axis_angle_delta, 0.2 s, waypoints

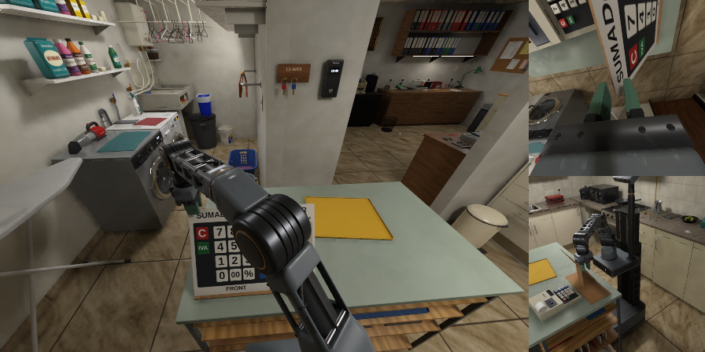R 475 346 281, -1 -1 -100, -100 2 1, 23. Base. Camera 28 159 702, 82 -7 -57, -9 -100 0

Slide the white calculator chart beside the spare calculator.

position: -2.3 -2.3 2.4; rotation: 0.81 -0.59 0.07 1.1; gripper: 6.3
base: 0.0 0.0 0.0
